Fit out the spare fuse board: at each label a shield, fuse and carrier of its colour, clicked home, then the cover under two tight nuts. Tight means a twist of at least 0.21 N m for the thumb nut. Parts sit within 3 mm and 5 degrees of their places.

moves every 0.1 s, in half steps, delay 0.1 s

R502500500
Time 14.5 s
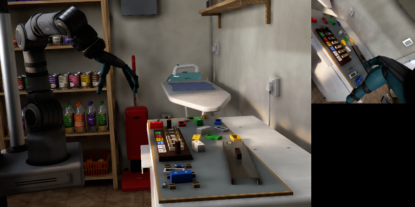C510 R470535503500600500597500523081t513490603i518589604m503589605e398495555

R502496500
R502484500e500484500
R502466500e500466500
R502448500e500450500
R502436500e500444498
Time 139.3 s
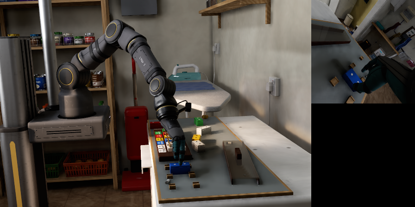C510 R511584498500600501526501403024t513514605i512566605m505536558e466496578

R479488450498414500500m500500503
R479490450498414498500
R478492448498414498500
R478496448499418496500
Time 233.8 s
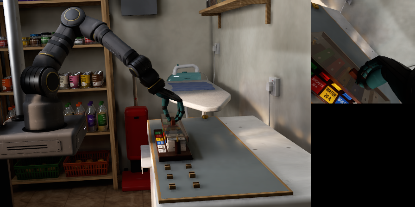C510 R511571565500600498600500502010t512528604i520550605m505550605e426484593

R500506498
R500508498
R500512498
R500498498
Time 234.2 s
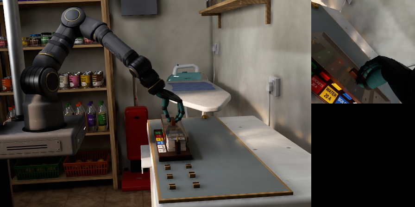C510 R511572565500600498600500502009t512528604i520549605m505550605e426484593

hold
hold
hold
hold
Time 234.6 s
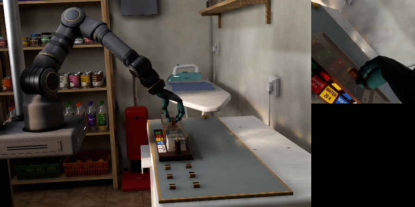C510 R511572565500600498600500502009t512528604i520549605m505550605e426484593

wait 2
R500500498500500502500
R500502498500498502500
R500502498500496502500
R500502498500496502500
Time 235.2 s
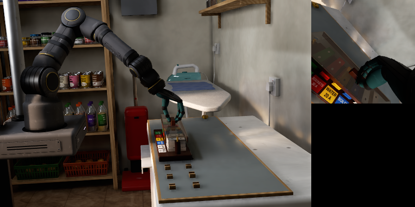C510 R511572565499600498600501502009t512528604i520549605m505550605e426484593

hold
R500504498500498502500
R500506498
R500510498
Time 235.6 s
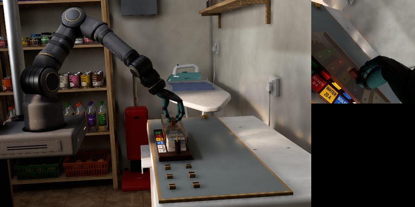C510 R511572565498600497600502504009t513528604i520550605m505550605e426484593

R500498498
R500498498
hold
hold
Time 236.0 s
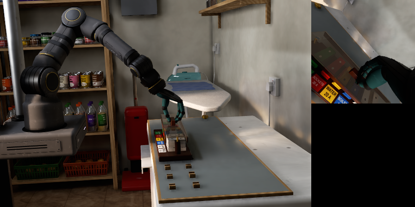C510 R511572565498600497600502504009t513528604i520550605m505550605e426484593

hold
hold
R500498498
R500494498
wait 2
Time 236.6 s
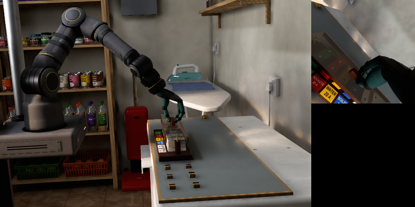C510 R511571565498600497600502504010t512527604i520550605m505550605e426484593

hold
hold
hold
R500500500
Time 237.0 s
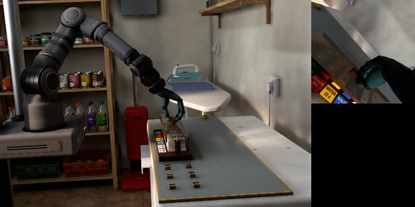C510 R511571565498600497600502504010t512528604i520550605m505550605e426484593

R500502500500498498500
hold
R500502498
R500504498
R500508498
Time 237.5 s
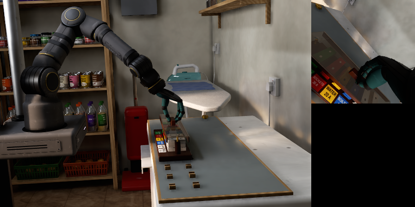C510 R511571565499600497600501505010t512528604i520550605m505550605e426483592

R500510498
R500512498
R500514498
R500514498
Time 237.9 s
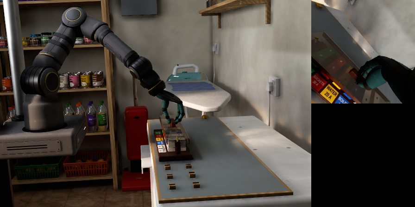C510 R511573565499600497600501505010t512528604i520550605m505550605e427484592

R500514498
R500512498
R500510498
hold
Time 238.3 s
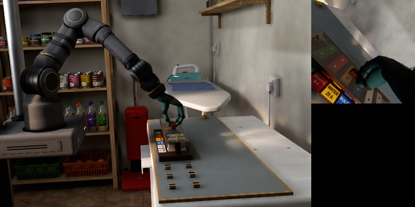C510 R511576565499600497600501505010t512528604i520550605m505550605e428485593

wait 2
Rt501509497i500496499m500496498
R502500500t500503499i500499500m500499499
R502498500t500499500i500501500m500501500
R502494500t500499500i500502500m500501500
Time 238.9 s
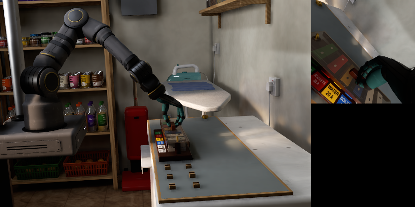C510 R511576565499600497600501505010t512527604i520549605m505550605e428485593

R500480502t500498500i500502500m500502500
R500466512t500498500i500503500m500503500
R497462548502498500500t500494500i500506500m500507500e461490514
R496470592t500489500i500512500m500512500e450500533
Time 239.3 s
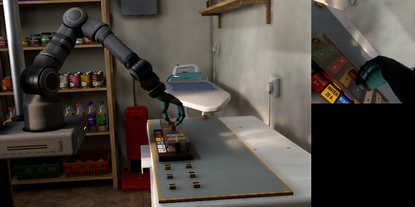C510 R511574565499600498600501505015t512525604i520552605m505552605e427484592

R494482633i500512500m500512500e441514552
R492492655502500498500e440528564
R491500665e441544570
R491508665e445554570
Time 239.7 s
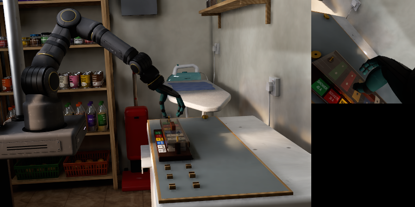C510 R510570580499600498600502506035t512515604i520563605m505563605e419485599

R490530654504500499500e460562565
R492554632e475562555
R495568588e496552538
R497568548e509536522
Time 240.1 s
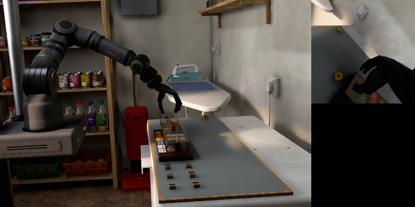C510 R508573608500600499600500506039t512514604i520565605m505565605e411494610

R500548516e513518508
R500526502e510506502
Re504500501
hold
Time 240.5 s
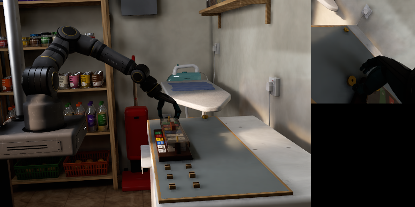C510 R508582614500600500600500506039t512514604i520565605m505565605e413499612

hold
hold
R500518498
R500534500
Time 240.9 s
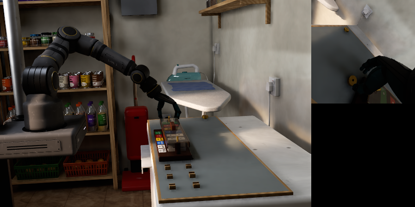C510 R508583614500600500600500506039t512514604i520565605m505565605e413499613

R502550500
R502552500
R500540498
hold
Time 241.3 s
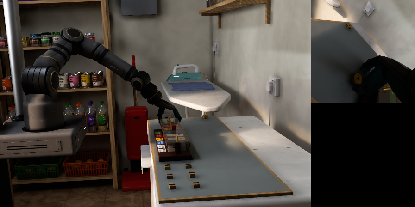C510 R508590615500600500600500506039t512514604i520565605m505565605e416501613

hold
hold
hold
Rt501503500i500498500m501498500
Rt501508500i500492500m501492500
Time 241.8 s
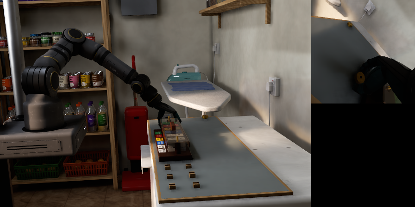C510 R508592615500600500600500506039t512514604i520565605m505565605e417501613

Rt501512500i500489500m500489500
Rt500508501i500492501m500492501
Rt500504500i500499500m500499500
Rt500508497i499499499m500498498
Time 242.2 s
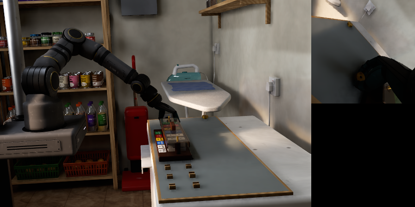C510 R508592615500600500600500506023t513521605i520557606m505557606e417501613

Rt501514495i499496498m500495497
hold
Rt501513497i499492499m500492498
R502496498
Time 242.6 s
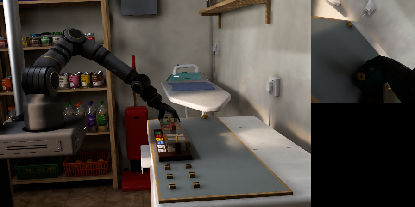C510 R508592615500600500600500506021t513524603i520557605m506558605e417501613

R502490498500498500500i499492498
R500476498500496500500t501513496e490492497
R501454496500492500500e485480492
R500422490500484500500e481458479
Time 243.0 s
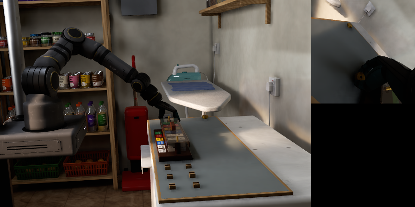C510 R508591615500600500600500506021t513523604i519556605m506557605e417501613

R501390480500476500500e482436461
R502370458500468500500e487416439
R505368430500462500500e496412422
R506390394500460500500e512414407
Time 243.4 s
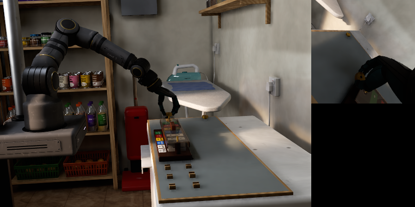C510 R508573611500600500598500520021t513523604i520556605m506557605e414492607

R509420366500458502500e529428401
R510454346500458502500e547446402
R509478335500458500500i500494498e562468414
R510492332502458500500e572488426
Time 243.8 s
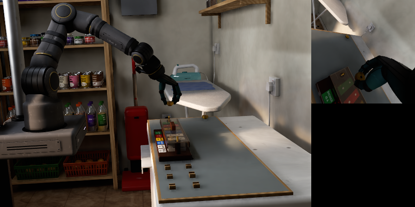C510 R509561591500600500591500542021t513523604i520556605m506557605e417480592

R510498330500458500500e583504436
R510498330500458500500e590520439
R510500330500458500500e597532436
R508504329500460500500e600544428
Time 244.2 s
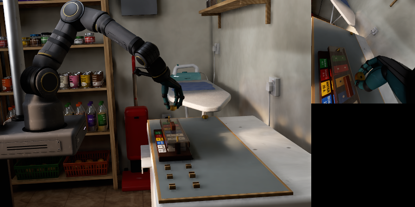C510 R511560564500600500578500562021t513523604i520556605m506557605e429479581

R508512331500460500500e602554418
R508530343500462500500e597564412
R507548363500464500500e587570410
R503558401500470500500e566566427
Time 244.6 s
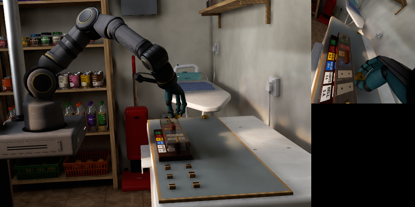C510 R512563538500600500563500578021t513523604i520556605m506557605e445487569

R501558439500478500500
R500542474
R500522490500494500500
hold
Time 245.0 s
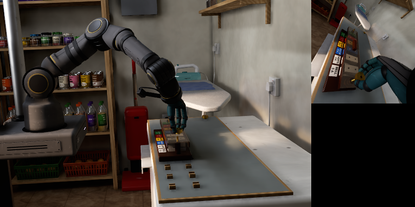C510 R513571528499600500553500585021t513523604i520556605m506557605e454496560

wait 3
R498500500
R498502500
R498506500
R498508500
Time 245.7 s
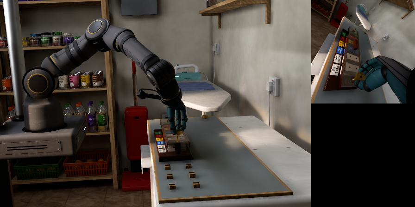C510 R512572528499600500552500585021t513523604i520556605m506557605e455496559

R500510500
R500510500
R500510500
R500510500
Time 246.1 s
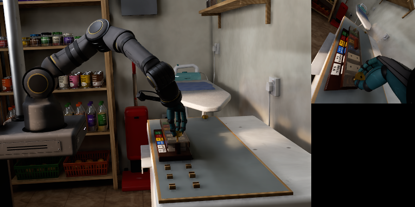C510 R512573528499600500552500585021t513523604i520556605m506557605e455497559

R500510500
R500510500
hold
hold
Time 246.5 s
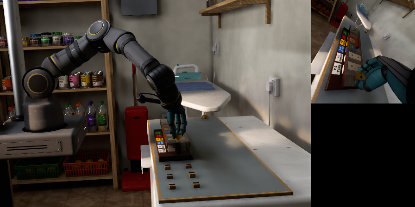C510 R512575528499600500552500585021t513523604i520556605m506557605e456498559

hold
R502504500t500507499i499498500m499496499
R504504501t500501500i500500501m500500501
Rt500499500i500501500m500501500
R498504500t500499500i500502500m500502500
R465502505t500498499i500502499m500503499
R439500505t500498500i500503500m500503500
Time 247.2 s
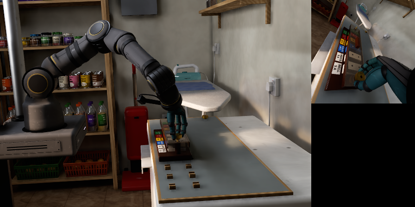C510 R512576528499600500552500585024t513521604i520557605m506558605e456498559

R460500486t500493500i500507500m500507500
R510500461m500505500e516522474
R561500443t499494500e536554453
R580500443i500503500
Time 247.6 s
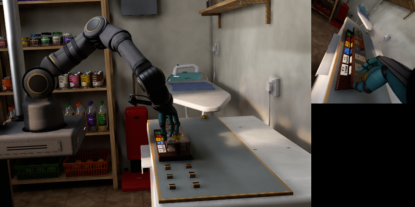C510 R507576527500600500552500585036t513516604i520563605m507567605e454495559

R547502485m498493499
R497502534i497492500
R442498560
R418498546e464446549
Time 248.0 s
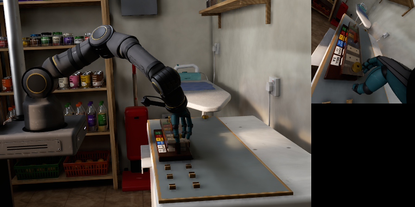C510 R515576523499600501552500585041t513513604i520567605m505567605e458501555

R451498501
R507500465i500501500
R561500443
R580502443
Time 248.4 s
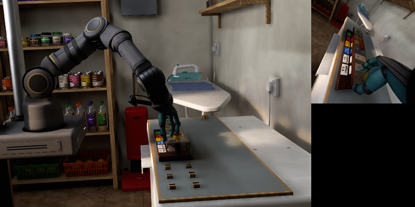C510 R507576527500600500552500585041t512513604i520565605m506568605e454496559

R547502485m498492499
R497502534i498492500m500496500e493486529
R443498558m500499500e473452557
R418498546e466446549
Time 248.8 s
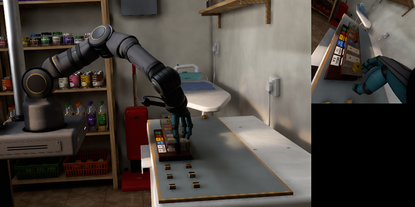C510 R515576523499600500552500585041t512513604i520567605m505565605e458501555

R451498501e486478512
R507500465i500501500
R561500443
R580502443
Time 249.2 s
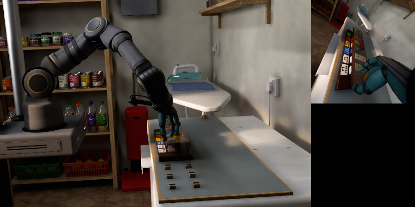C510 R507576527500600500552500585041t512513604i520565605m506568605e454496559

R547502485m498492499
R497502532i498492500
R443498558i500496500m500499500e471452554
R416498546i500499500e466446549
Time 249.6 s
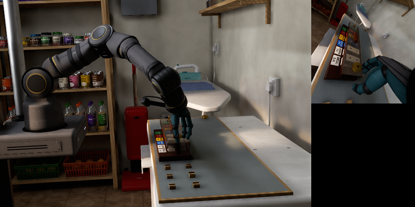C510 R515576523499600500552500585041t512513604i520567605m505565605e458501555

R451498503e486478514
R507500465e512518476
R561500443e532552448
R580502443
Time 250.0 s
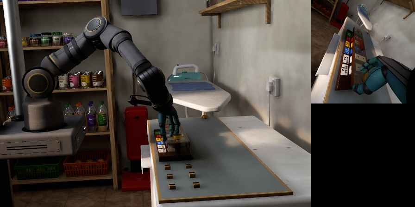C510 R507576527500600500552500585041t512513604i520565605m506567605e454496559

R547502483m498492499
R503500531i498492500
R480498554m500499500
Ri500499500m500501500
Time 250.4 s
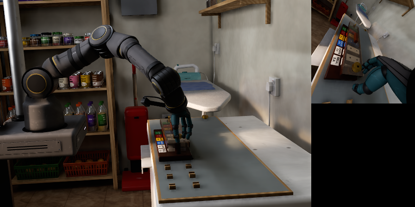C510 R515576523499600501552500585040t512513604i520566605m505565605e458501555

R492500515
hold
hold
hold
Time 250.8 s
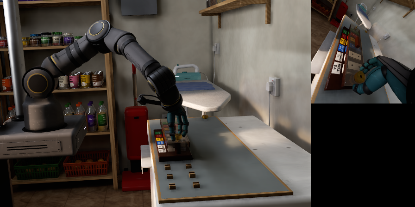C510 R513576528500600500552500585040t512513604i520565605m505566605e456498558

R463500504e490484515
R434500506
R455498487
R510498461
R561500443
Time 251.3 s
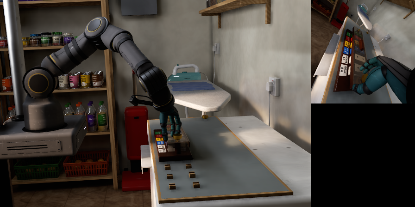C510 R506576528500600500552500585040t512513604i520565605m505566605e454495560

R580502443m500498500
R547502485m499492499
R497502534i498492500e493488529
R443498558m500499500e473452557
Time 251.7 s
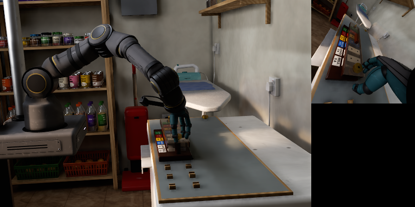C510 R515576521499600500552500586042t512513604i520569605m506566605e458502553

R418498546i500499500e466446551
R451498501e486476512
R507500465e512518476
R561500443e532552448
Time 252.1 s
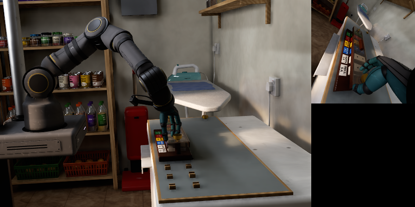C510 R506576528500600500552500585040t512513604i520565605m505565605e454495560

R580502443
R547502485m498492499
R497502534
R443498558i499496500m500499500
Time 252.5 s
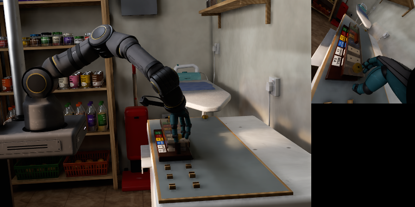C510 R515576521499600500552500585042t512513604i520568605m506566605e458502553

R416498546i500499500e464446549
R451500501m500501500
R509500465
R561500443
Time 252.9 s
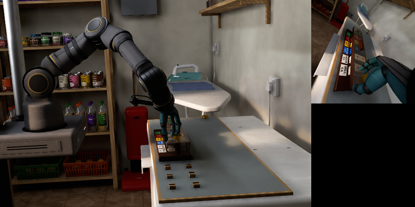C510 R506576528500600500552500585040t512513604i520565605m505565605e454495560

R580500443
R545502485m498492499
R497502534i498492500e494486527
R443500558m500499500e473452557
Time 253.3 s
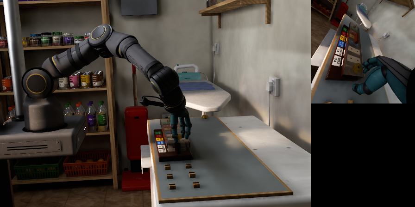C510 R515576521499600500552500585042t512513604i521568606m505566605e458502553

R418498544e466446549
R451498501i500500499e486476512
R508498463i500501500e512518476
R561500443
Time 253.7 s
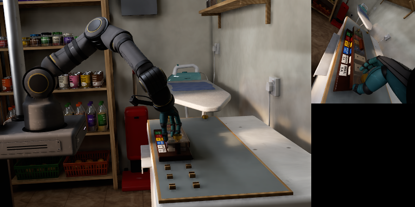C510 R506576528500600500553500585040t512513604i520565605m505565605e454495560

R580502443
R547502485m498492499
R503502533i498492499
R480498554i499496500m500499500
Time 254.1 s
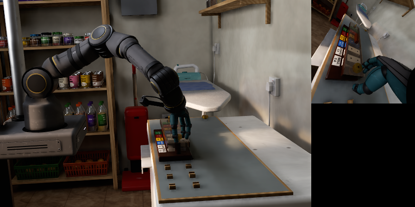C510 R515576521499600500552500585042t512513604i521569606m505566605e458502553

R482498540i500499500
R492500515
hold
hold
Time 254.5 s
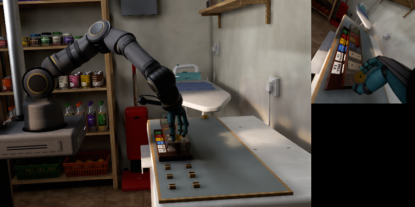C510 R513576528500600500552500585040t512513604i520565605m505565605e456498558

hold
R463498504e490484515
R435498504
R455498487
